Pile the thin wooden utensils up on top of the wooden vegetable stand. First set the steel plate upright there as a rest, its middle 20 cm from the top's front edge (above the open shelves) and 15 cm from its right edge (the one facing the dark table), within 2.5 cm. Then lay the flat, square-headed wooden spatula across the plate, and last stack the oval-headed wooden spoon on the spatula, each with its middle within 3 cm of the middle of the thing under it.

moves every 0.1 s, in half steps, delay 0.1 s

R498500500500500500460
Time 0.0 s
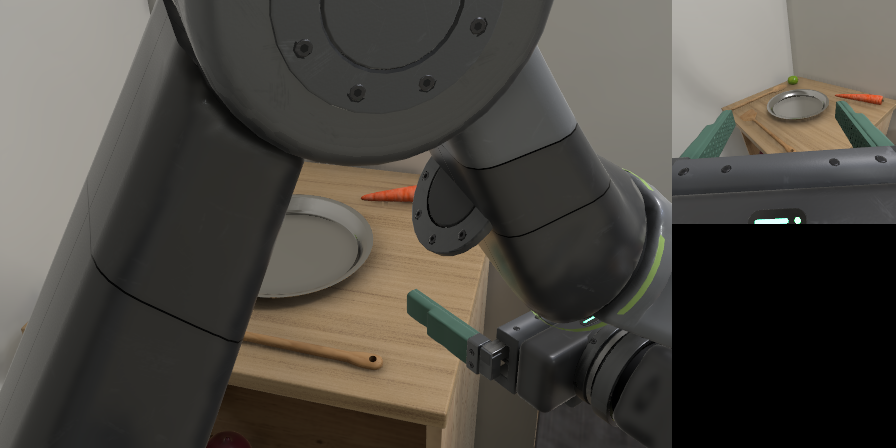C533 R520587367444507583583504556110e496509306

R495502510502502496460
R490506529505504488460
R484512550508506479460
R481518564510508473460
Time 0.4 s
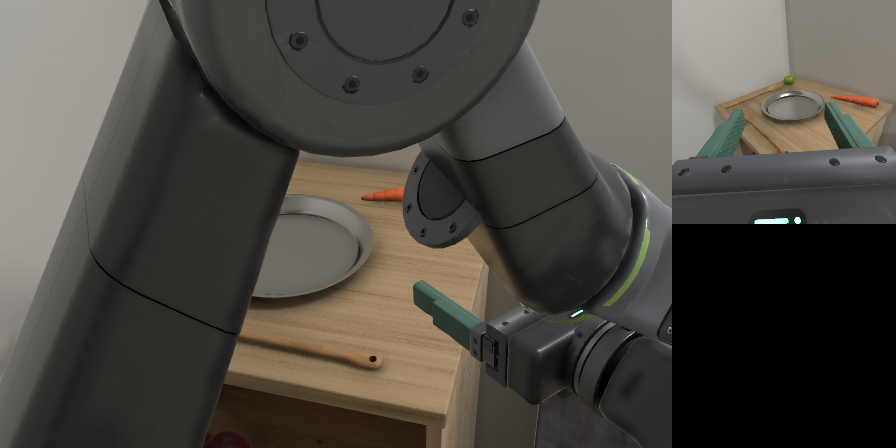C533 R519588371446508584584498554076e496508307

R476522570511508467460
R474522571511508465460
R472522569509510465460
R470524565507510465478
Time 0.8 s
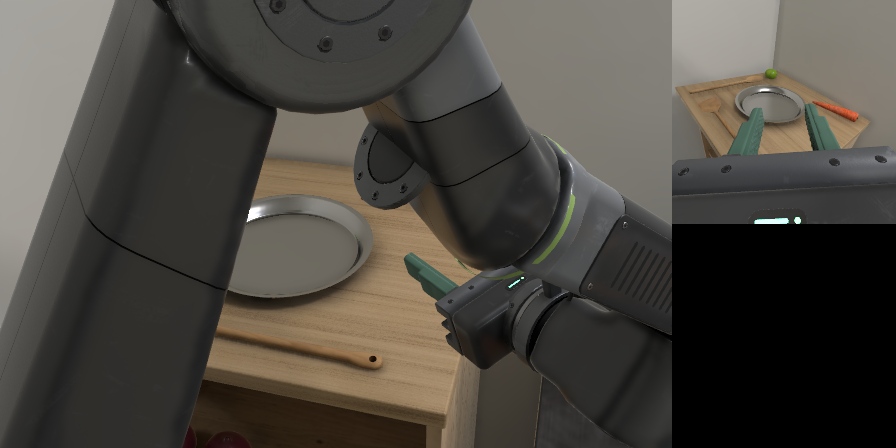C533 R515593387454513588583473548033e493508313

R469526561507508465500
R469526559505506463500
R467528555503506464500
R462528551503506464500
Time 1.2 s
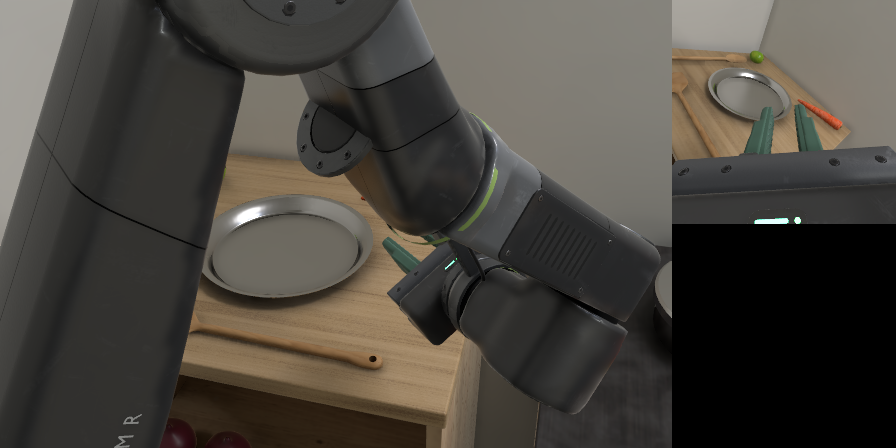C533 R508599400463520591576450542022e488507319

R462528547501504462500
R461530541499504462500
R461530536497502464500
R461532532495500464500
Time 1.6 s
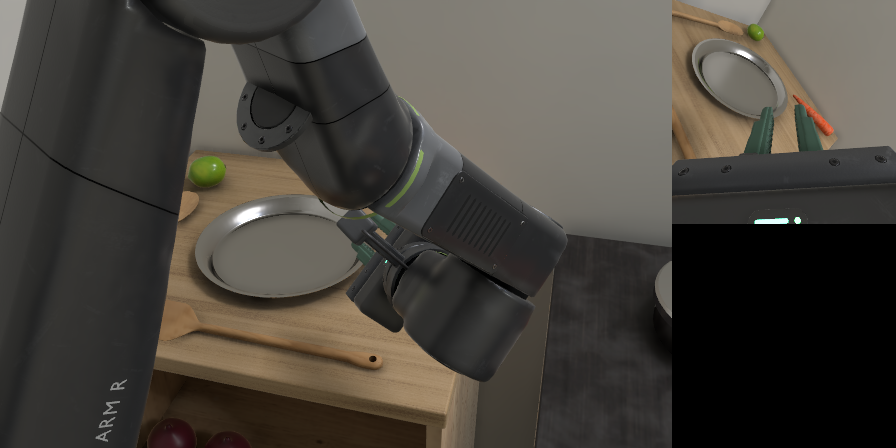C533 R500606410472528592560430539022e482506325

R458532528495500464500
R458534524493500464500
R457534518491498463500
R457532514489496465500
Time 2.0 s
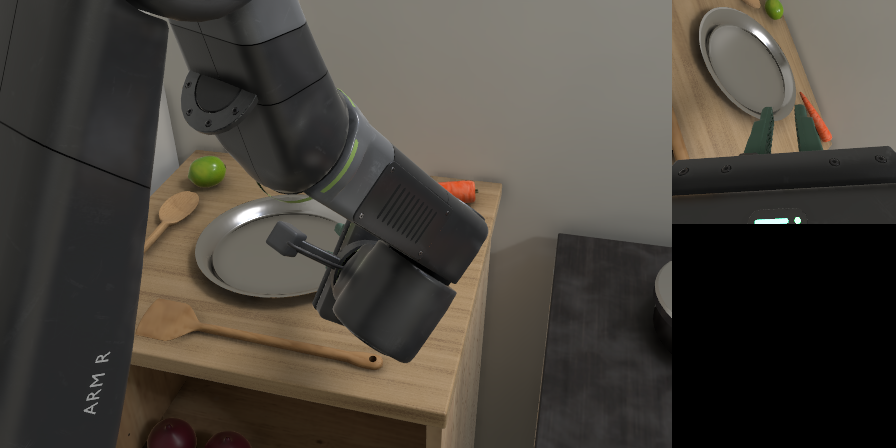C533 R491613416481539590539419543022e477506330

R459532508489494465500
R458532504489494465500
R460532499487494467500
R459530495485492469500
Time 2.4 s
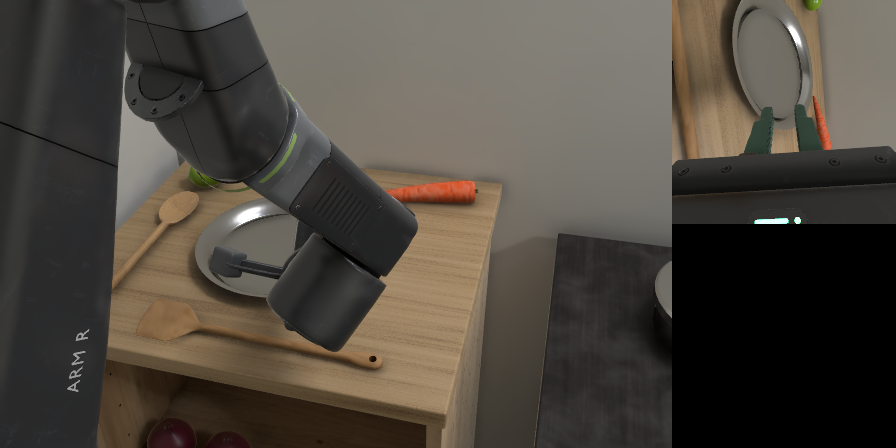C533 R482621418489550586515415551022e470505333

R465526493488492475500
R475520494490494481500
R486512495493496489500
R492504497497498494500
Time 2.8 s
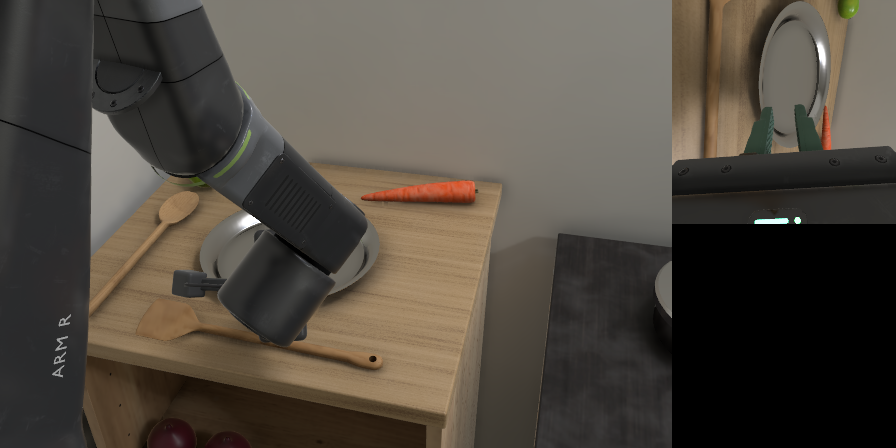C533 R476626417494558581499418558022e465504335

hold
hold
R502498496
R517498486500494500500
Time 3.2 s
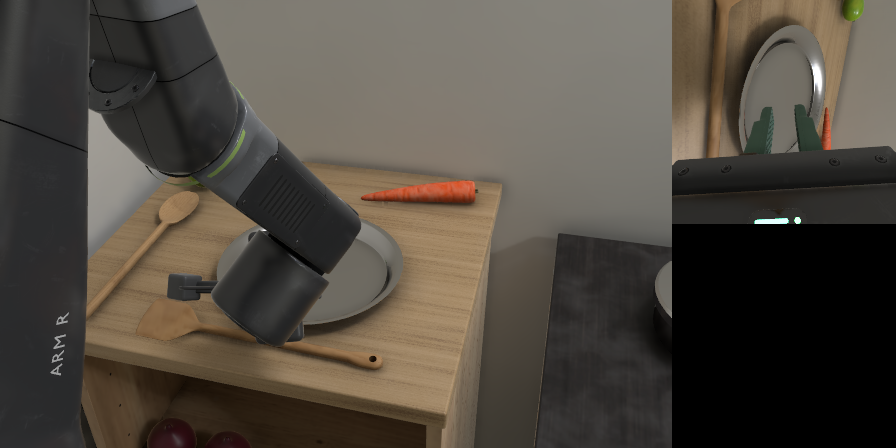C533 R476626417495559581496419559022e465504336

R534500473500488500500
R551500461500480500500
R558500453500474502500
R552498457500478502500
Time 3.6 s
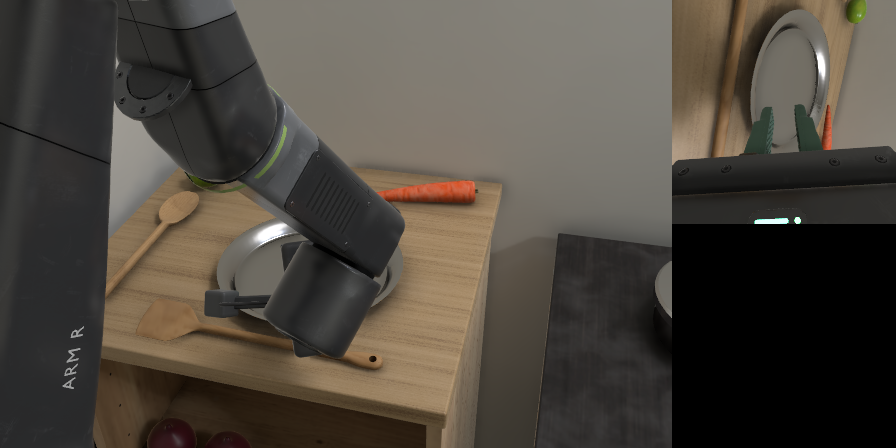C533 R484626411486559580490419558022e469505333

R539498468500486500500
R519498484
R503500494
hold
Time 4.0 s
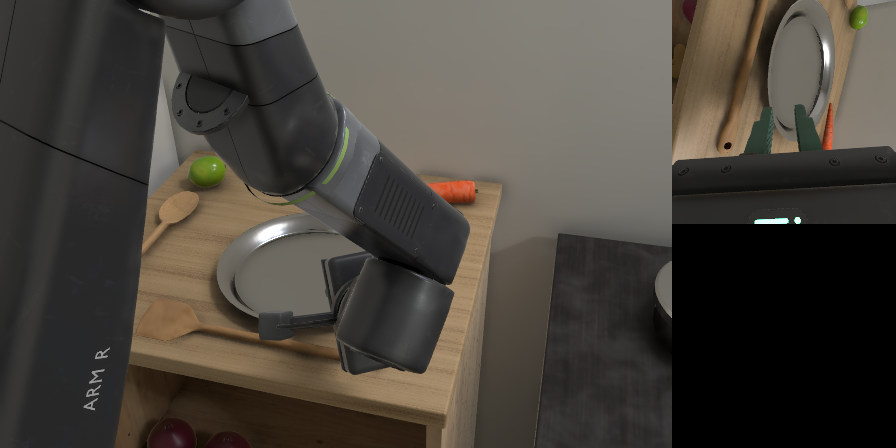C533 R491626405478559578485419557022e476506331

hold
R497514508
R495530516500498500500
R494538521
R492534521
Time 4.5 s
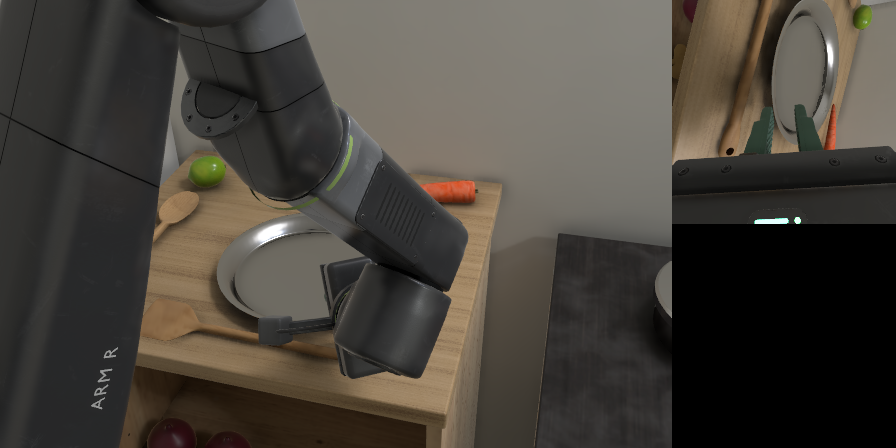C533 R491630407478559578485419557022e478508334

R490522521502500498500
R492510523
R492502523
R492504523
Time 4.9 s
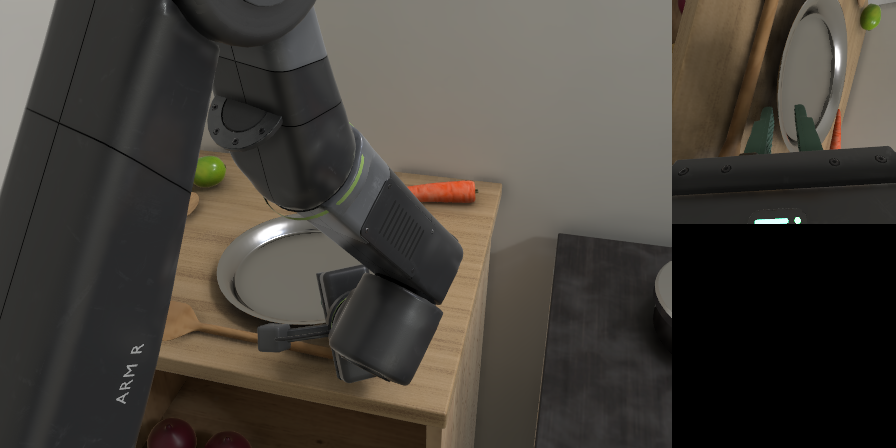C533 R490635411478558578484419556022e480512339

R493504517500500500478
hold
hold
hold
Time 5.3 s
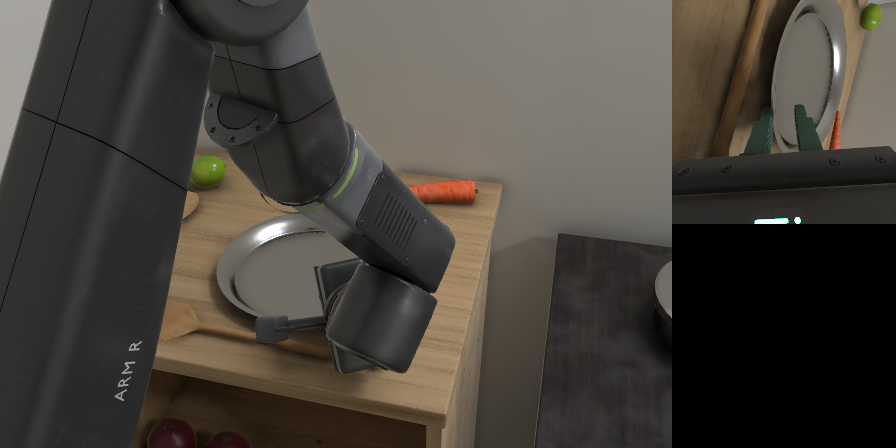C533 R489635414478559578484419557022e479512340

hold
hold
R500490496
R500476498502500502500
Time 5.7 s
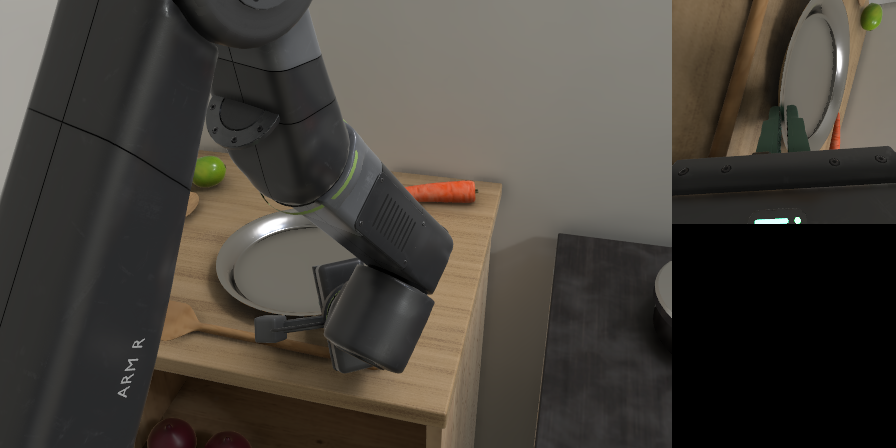C533 R489635415478559578483419556006e479513341

R498466498504500502500
R498466498
R498474498504500502500
R500486500504500502500
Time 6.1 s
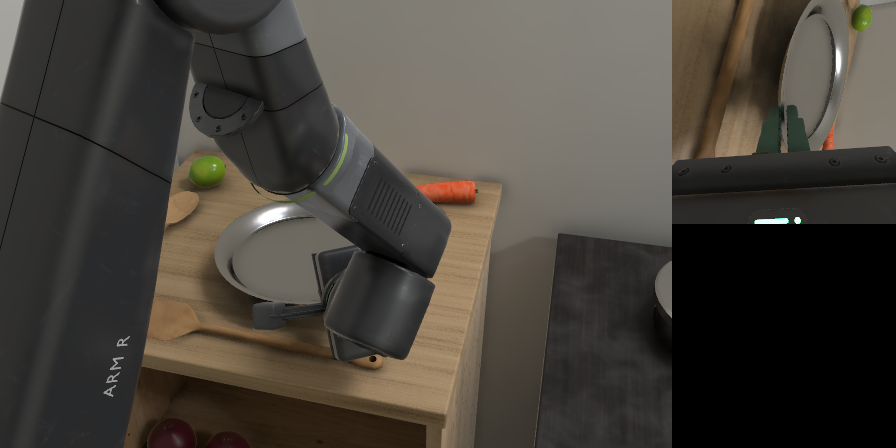C533 R489630415478558579484418556006e477510338

R500496500
hold
hold
hold
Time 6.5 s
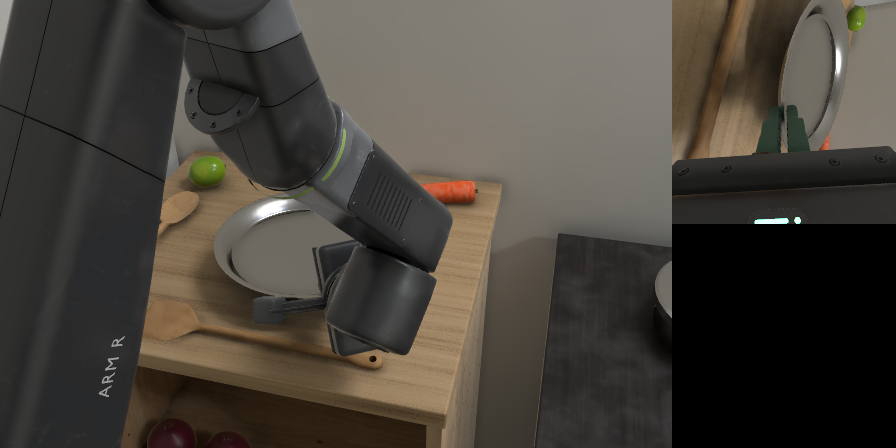C533 R489629415478557579485418555006e476509337

hold
R498496498
hold
R498496498
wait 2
R518496494
R537498489
R555498485500500500500
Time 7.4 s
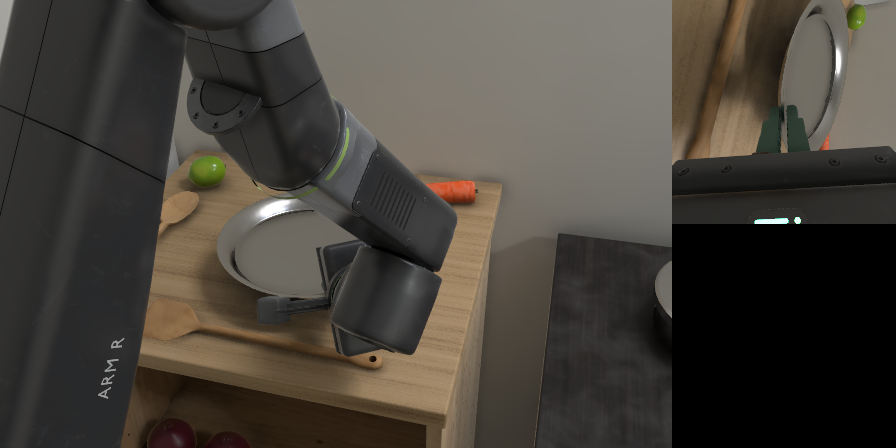C533 R491628414478557579485418555006e477509337

R563500484
R555510487500502498500
R539522491
R518524496
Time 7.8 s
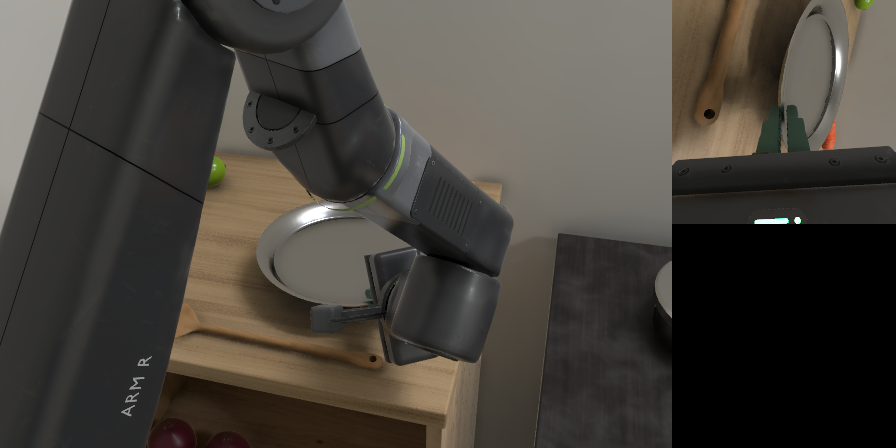C533 R503630411478558578484419556006e483512335

R506524499500500500516
hold
R498502498
hold
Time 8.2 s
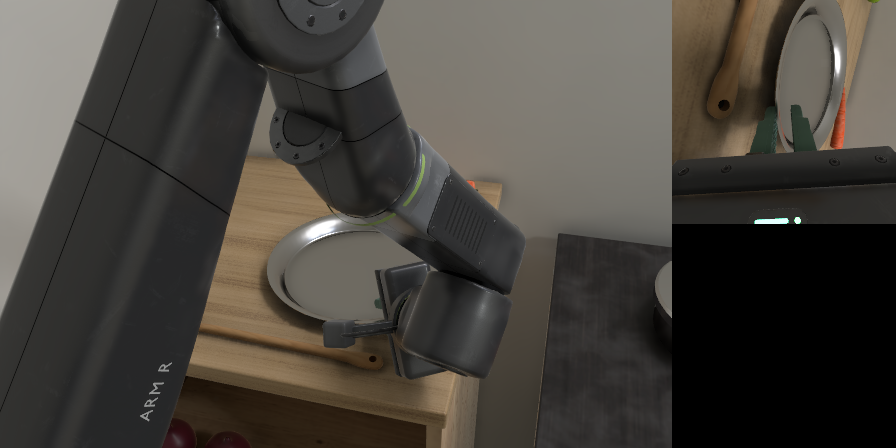C533 R505634411478559578484419556022e487515338

R498500498
hold
hold
hold
R502484482
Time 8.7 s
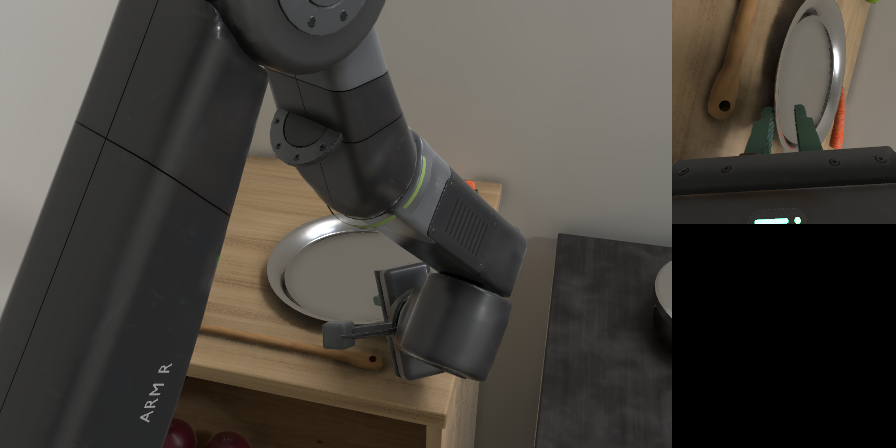C533 R505634411478558578484419556022e487515337

R507468467498498498512
R505462467489492493500
R500468480481486488500
R497476488476482482500
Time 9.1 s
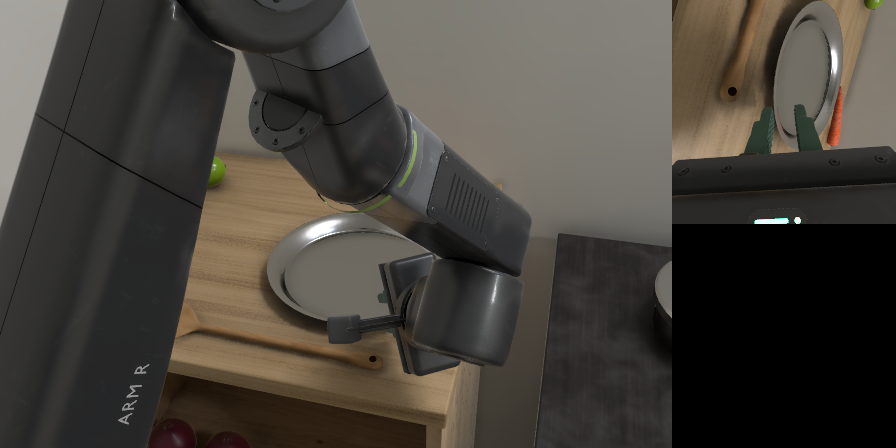C533 R506628405477563574479422559026e484510333

R493486493476482478500
R490492495478480478500
R486494495480480476500
R486498495482478475500
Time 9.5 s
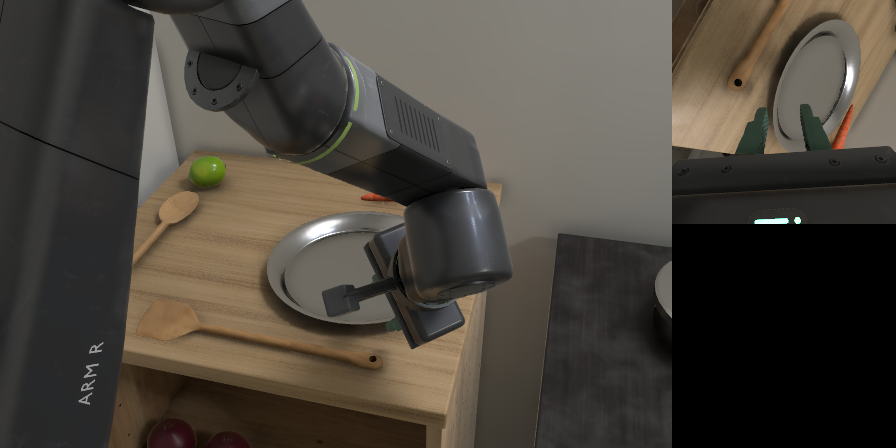C533 R505626404479578559459438567034e474506331

R484498497484478475500
R486500499486478473500
R486502497488476473500
R486502497490474475500
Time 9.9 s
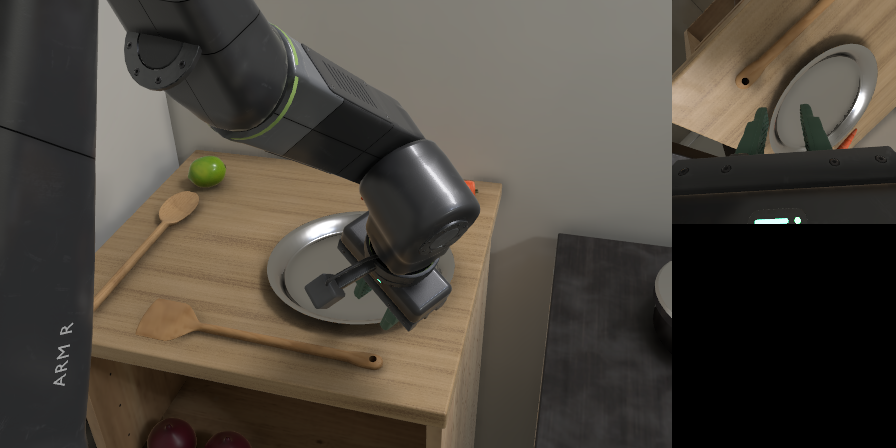C533 R502626404486587547437455564034e467504332

R486500497490474475500
R486500499492474475500
R484502499492472477500
R484502499494472478500
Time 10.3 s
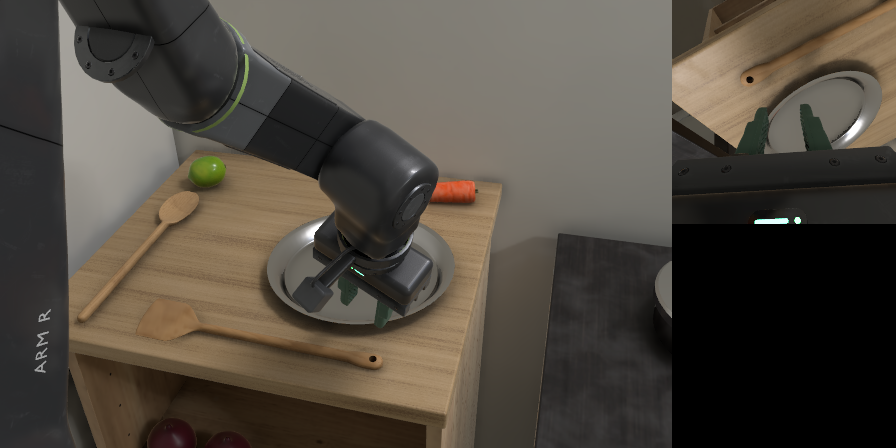C533 R499626403494592539419473552034e462503333

R484500499496470478500
R484500501496470478500
R484500501496470480500
R484500501496468482500
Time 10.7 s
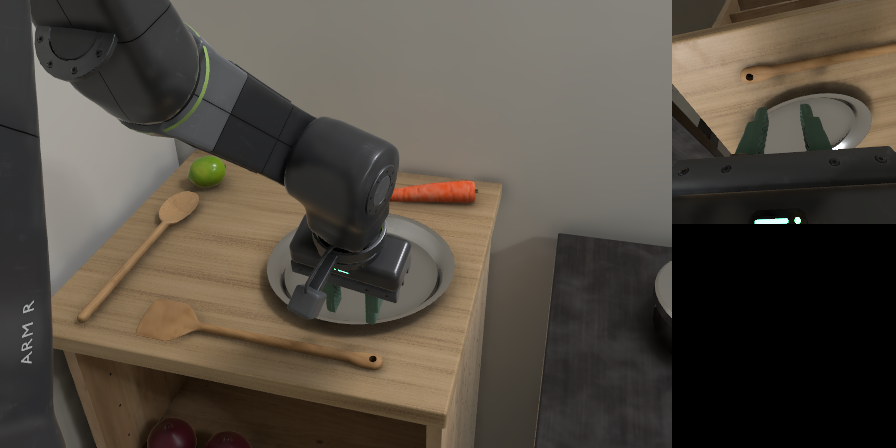C533 R496627404501594535406489533034e458502334

R482500500497466484500
R482500500497466484500
R480500502497466486500
R480500502497466488500
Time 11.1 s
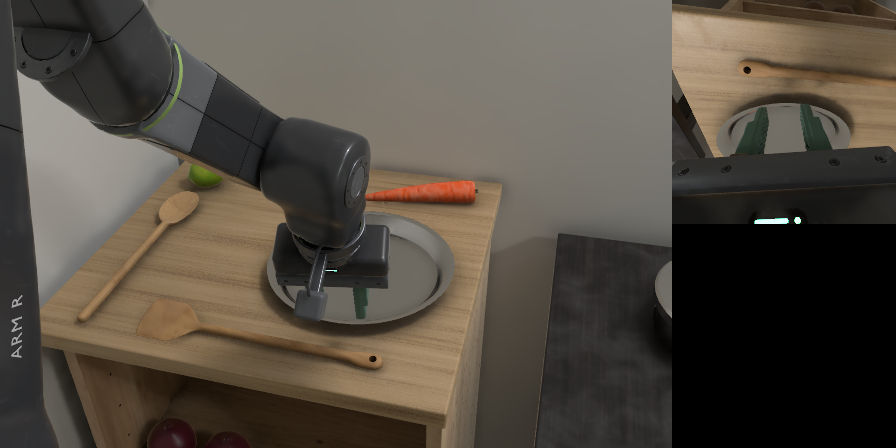C533 R492627404504594533400501508034e455502335

R480500502497464490500
R480500502497464492500
R478500502497464492500
R476500500497464494500
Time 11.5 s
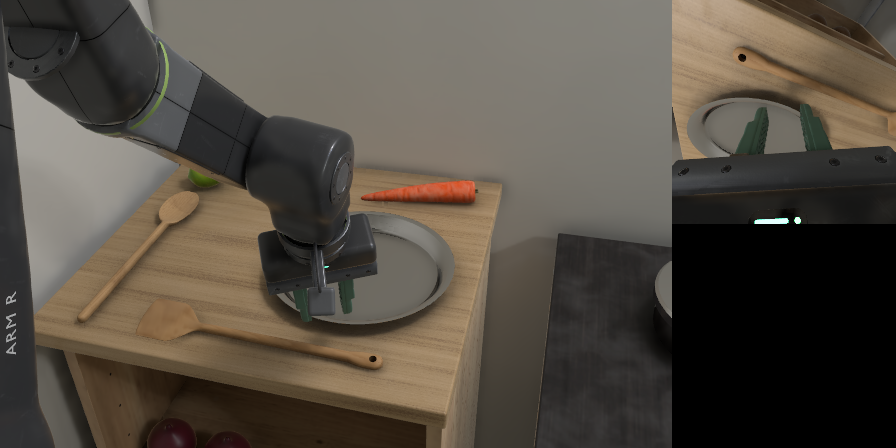C533 R488627405502595532402508481034e453502335

R476498500496464496500
R478498500496464498500
R476500500496464500500
R476502500496464502500
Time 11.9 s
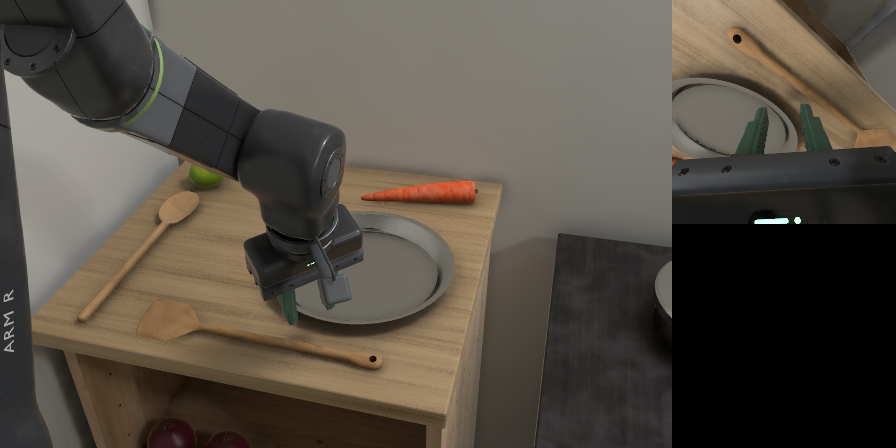C533 R483627405496596529411510455034e452502336

R476500500498462504500
R476500500498462504500
R476500500499464506500
R474500500499464508500
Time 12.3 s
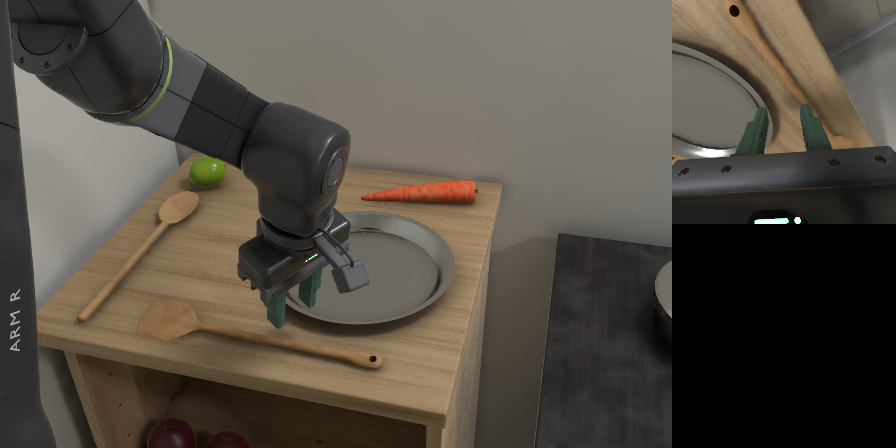C533 R478628406486596524427507432034e453503337

R476498498499464510500
R476498500501464510500
R476498500503466512500
R474498500503468514500
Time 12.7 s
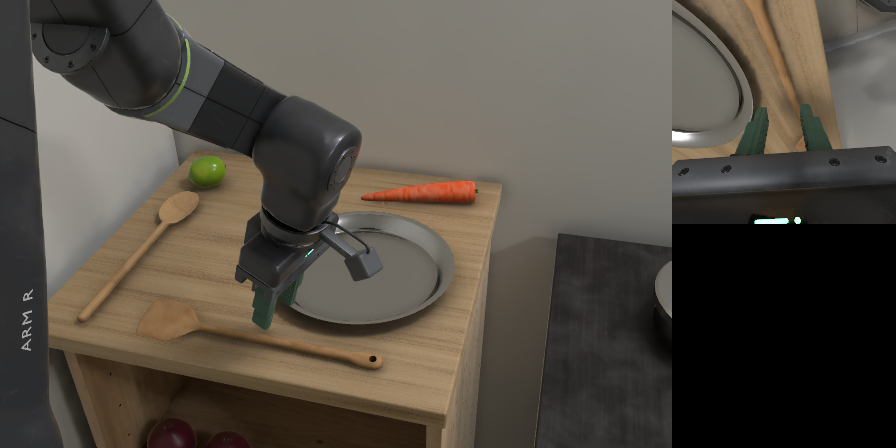C533 R473628406473595518448502415034e455504340

R472498498503470514500
R470500501503476512500
R472500500503484510500
R482500502501492506500
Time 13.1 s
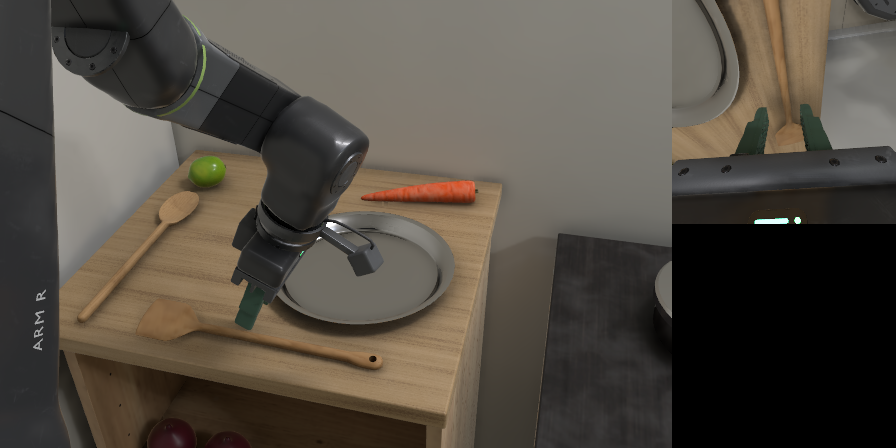C533 R467628406462591514466500406034e456506343

R492498501
R498498498
hold
hold
hold
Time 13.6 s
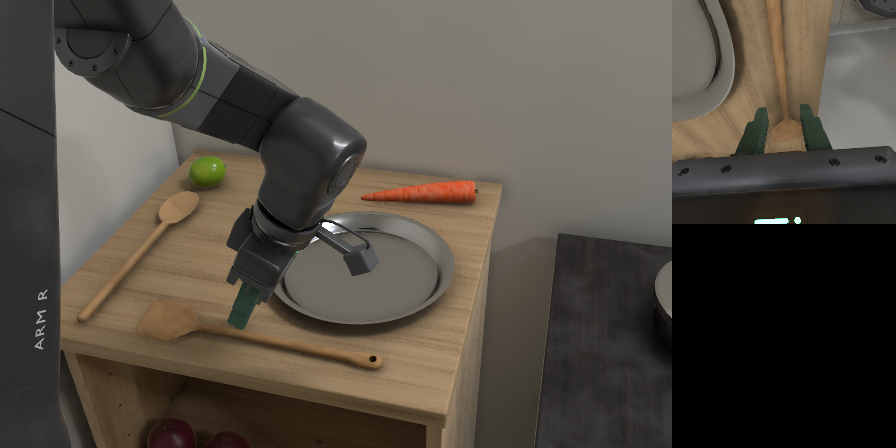C533 R465628407460591513468499405034e456507344

R498518498
R496538498502498498500
R496546500
R496540498
R498524498
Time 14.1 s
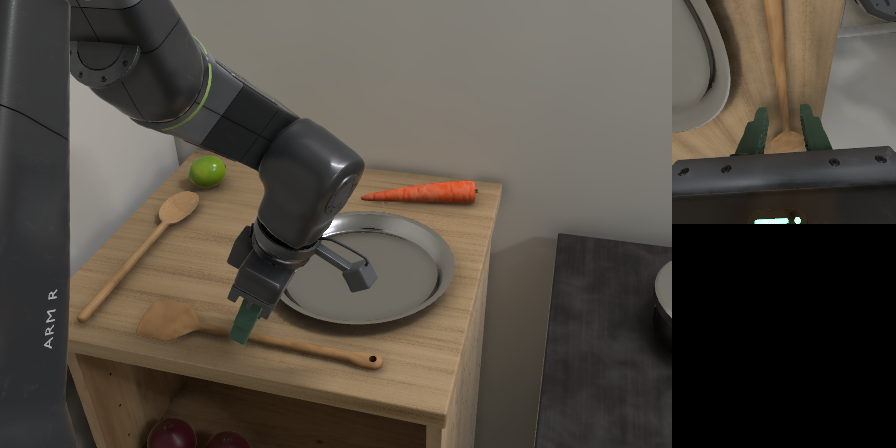C533 R465635407460591513469500405034e457509348

hold
hold
R500498498500500500466
hold
hold
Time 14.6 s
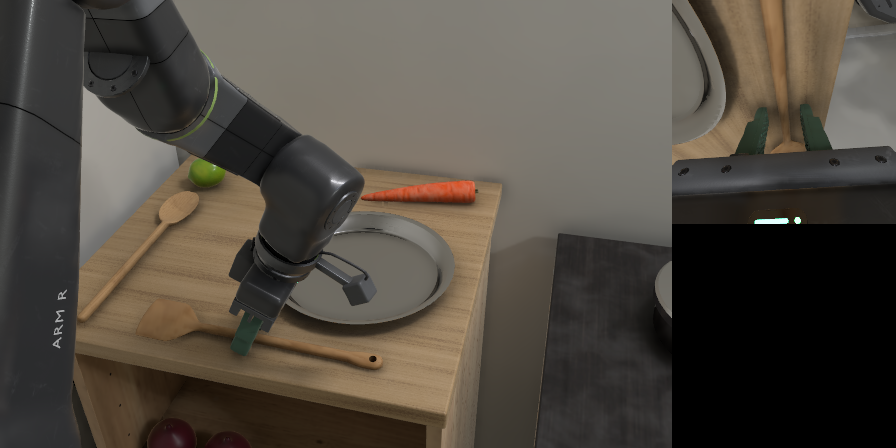C533 R465638407460591513469500405034e458511349

hold
hold
hold
R498494498
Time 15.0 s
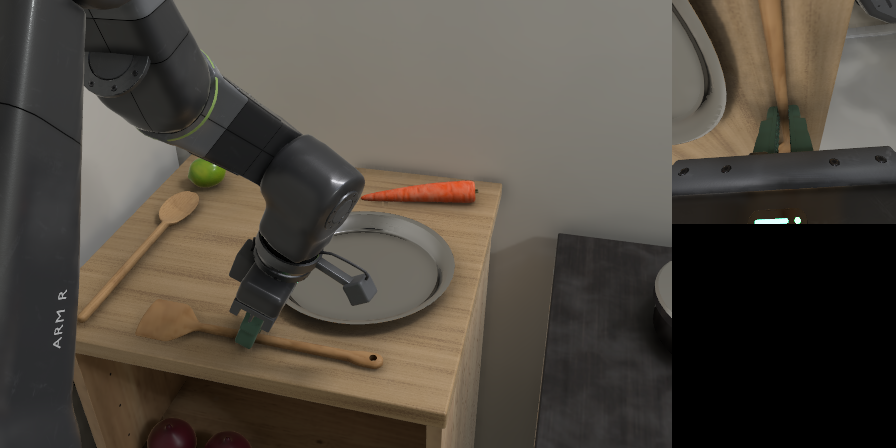C533 R465638407460591513469500405010e458511350

R498478498
R500460498
R500452498
R498456498
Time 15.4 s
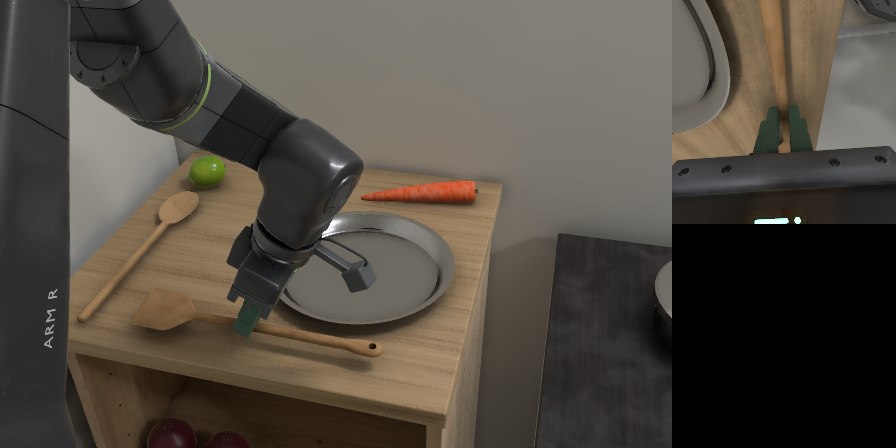C533 R465632407460591513469500405010e457509347

R498472498
hold
hold
hold
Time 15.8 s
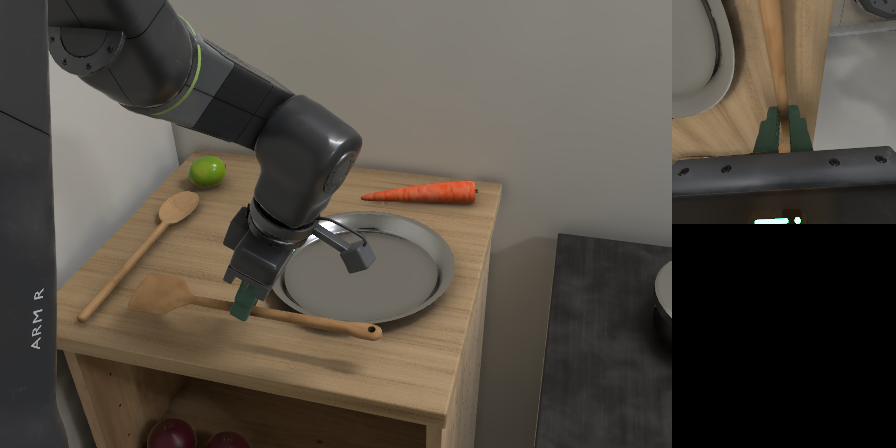C533 R465627407460591513469500405010e455506343

R513498513500508500500
R528498526500518500500
R535498533500526500500
R535498535502534500500
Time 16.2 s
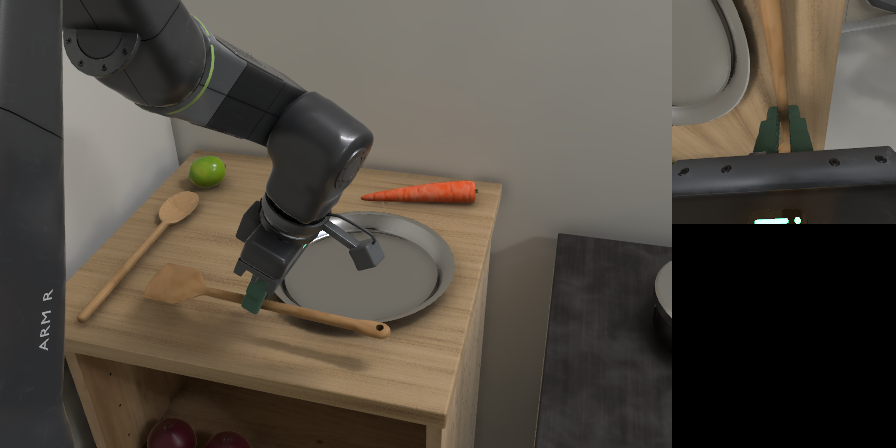C533 R469628411461591516461500408010e457507344

R535498535502538500500
R535498537500538500500
R537498537500538500500
R539498537502538500500
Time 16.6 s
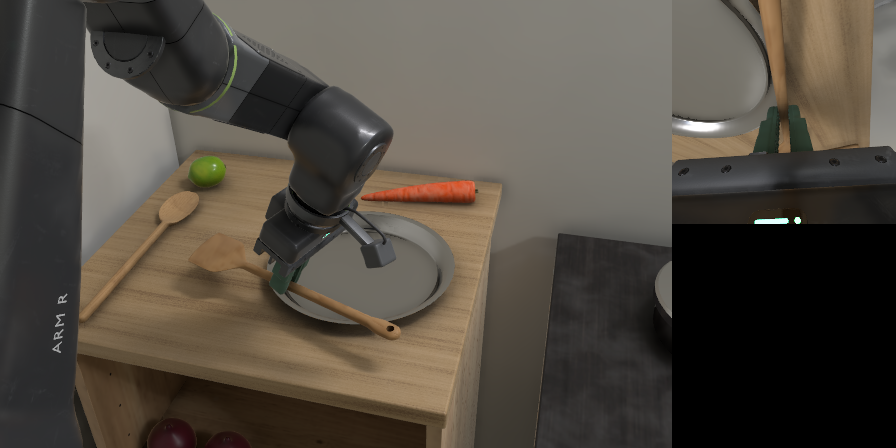C533 R475627418466591525440500420010e459509346

R537498535502538500500
R537498535500540500500
R537496535500540500500
R537496535500538500500
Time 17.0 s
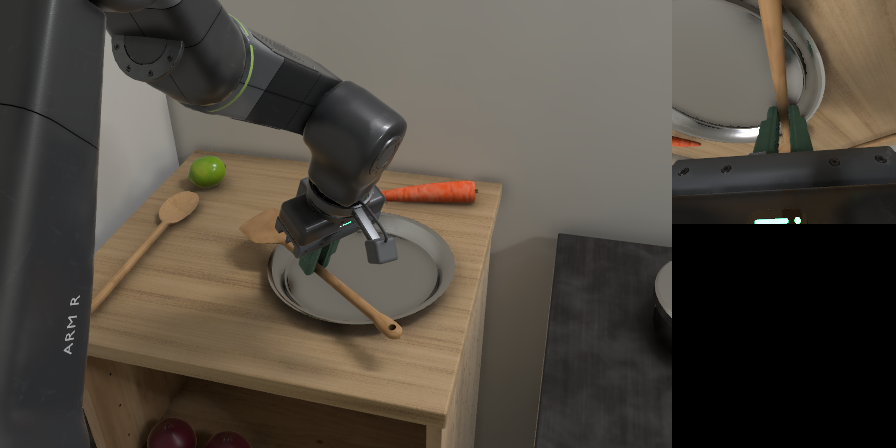C533 R485627427476590535417499444010e461511348

R537498535500538498500
R537500535502536498500
R539504537502530500500
R537510533500524500500
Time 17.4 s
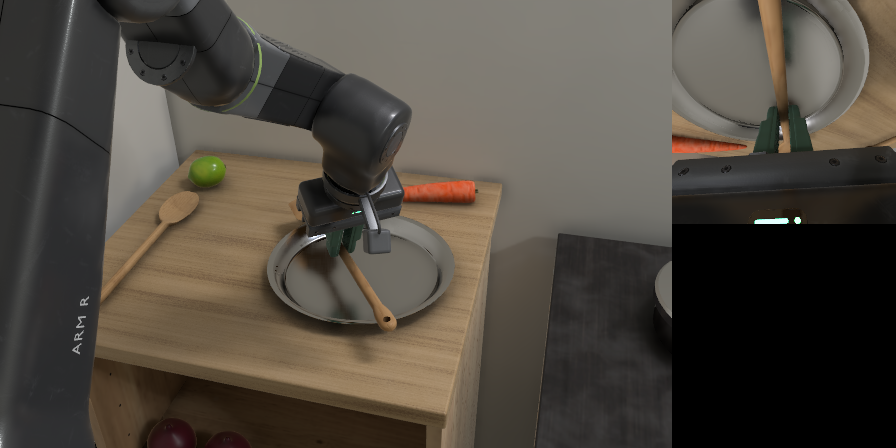C533 R493627436487590540405500469010e462513351

R524522520500514500500
R509526507502504500520
R502518500
hold
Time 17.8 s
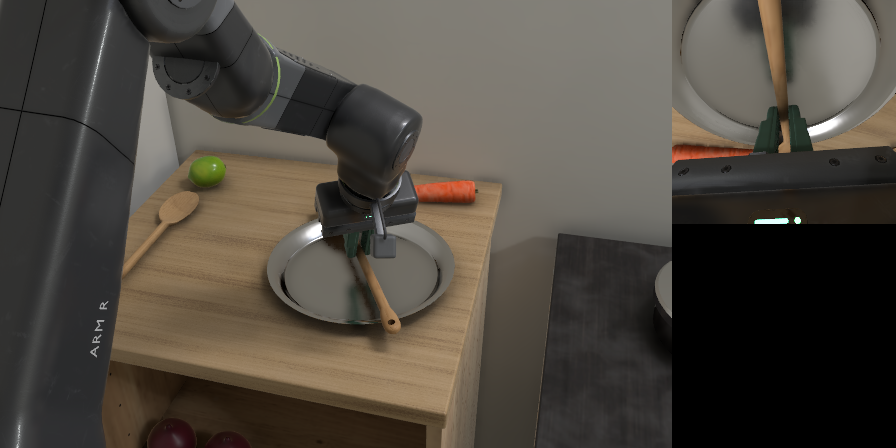C533 R498632440490590541403499477010e464518356

hold
hold
hold
hold
